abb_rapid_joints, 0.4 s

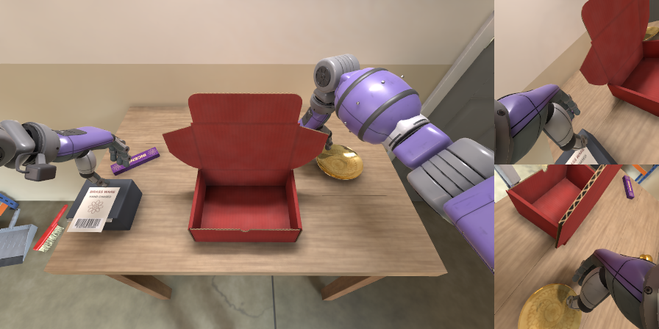R joints 82 23 -52 61 56 -93 -63, 574 -205 79, 0 -54 -84, 0 84 -54, 29, tips 15 25 124, 21 69 126, 4 69 125, -12 70 122. L joints 56 83 -44 127 61 -51 29, 433 282 168, 0 1 -100, -94 34 0, 41, tips 14 -19 124, 21 -75 125, 4 -75 125, -12 -76 122. Torso joints 450. Base. Head 0 52. Camera 153 0 547, 62 0 -79, 0 -100 0
T_ROB_R: MoveAbsJ [82.1,22.9,-51.7,60.7,56.5,-92.9,-63.3], vmax, fine, tool0;
T_ROB_R: g_MoveTo 29.3;
T_ROB_R: Set_thumb [15.1,24.7,124.4];
T_ROB_R: Set_index [21.0,68.9,125.5];
T_ROB_R: Set_middle [4.0,69.0,125.0];
T_ROB_R: Set_ring [-12.4,69.7,121.7];
T_ROB_L: MoveAbsJ [56.0,82.9,-43.8,126.9,61.1,-51.0,28.6], vmax, fine, tool0;
T_ROB_L: g_MoveTo 41.1;
T_ROB_L: Set_thumb [14.4,-18.6,124.0];
T_ROB_L: Set_index [20.9,-74.7,125.2];
T_ROB_L: Set_middle [4.1,-74.8,125.1];
T_ROB_L: Set_ring [-12.4,-76.0,121.7];
Set_torso [449.6];
Set_base [0.0,0.0,0.0];
Set_head [-0.1,52.0];

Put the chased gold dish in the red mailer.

T_ROB_R: MoveAbsJ [80.6,21.9,-52.2,57.2,55.5,-89.5,-65.3], vmax, fine, tool0;
T_ROB_R: Set_thumb [15.4,24.3,123.9];
T_ROB_R: Set_index [20.9,68.8,125.4];
T_ROB_R: Set_middle [4.1,68.4,125.0];
T_ROB_R: Set_ring [-12.5,69.6,121.7];
T_ROB_L: g_MoveTo 41.5;
T_ROB_L: Set_thumb [14.5,-18.3,124.1];
T_ROB_L: Set_index [21.4,-74.9,125.3];
T_ROB_L: Set_middle [4.1,-75.0,125.1];
T_ROB_L: Set_ring [-12.4,-75.9,121.6];
Set_base [0.0,0.1,0.0];
Set_head [0.0,51.9];
